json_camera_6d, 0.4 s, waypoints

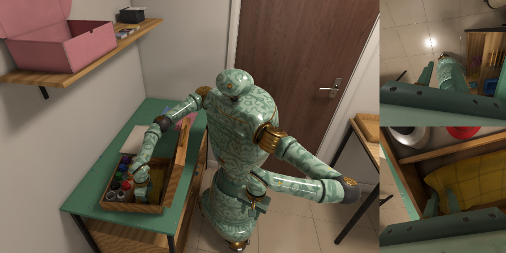R -218 356 1084, 2 80 59, 8 -59 80, 22. L 238 344 870, 2 80 60, -83 -32 45, 41. Base. Camera 1750, -2 -80 -60
{"right": {"position": [-0.218, 0.356, 1.084], "rotation": [-0.997, -0.034, 0.074, 0.080, -0.593, 0.801], "gripper": 0.022}, "left": {"position": [0.238, 0.344, 0.870], "rotation": [-0.554, 0.513, -0.656, -0.832, -0.320, 0.453], "gripper": 0.041}, "base": [0.000, 0.000, 0.000]}

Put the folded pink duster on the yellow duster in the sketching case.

{"right": {"position": [-0.221, 0.330, 1.068], "rotation": [-0.997, -0.034, 0.075, 0.081, -0.589, 0.804], "gripper": 0.029}, "left": {"position": [0.238, 0.344, 0.870], "rotation": [-0.553, 0.524, -0.647, -0.832, -0.320, 0.453], "gripper": 0.041}, "base": [0.000, 0.000, -0.001]}
